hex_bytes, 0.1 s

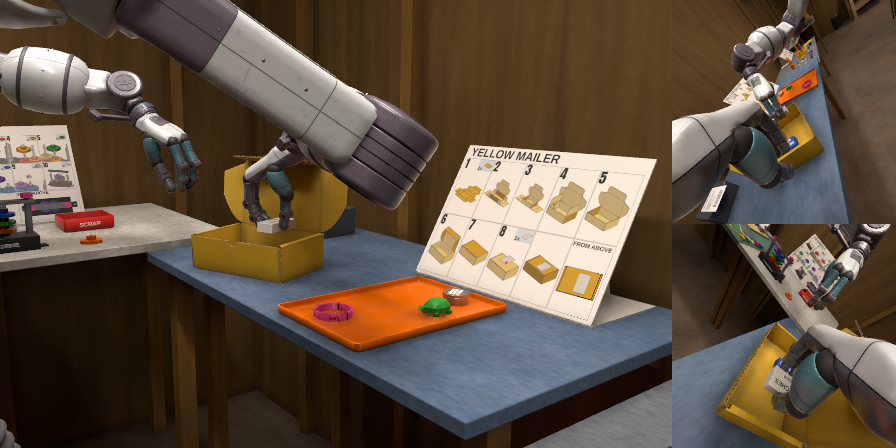R -134 248 1349, 10 99 13, -84 1 54, 35, tips 22 29 153, 29 84 155, 6 85 154. L -360 188 1476, 21 98 0, -83 17 53, 20, tips 21 -38 153, 30 -78 154, 6 -78 154. Base. Camera 362, 0 19 98, 100 0 0

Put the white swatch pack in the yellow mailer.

800800800800800800D44800800800800800800800800800800800800800800800D4B800800800800800800800800800800800800
